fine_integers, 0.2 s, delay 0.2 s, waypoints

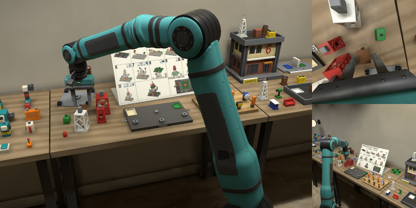R 629 495 61, 0 0 -100, 14 99 0, 50. Camera -605 434 707, 86 -18 -48, -20 -98 0
62912,49526,6067,-2198,-31332,-34,5012

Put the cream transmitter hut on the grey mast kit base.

62961,49733,4129,-2197,-31329,-31,5012
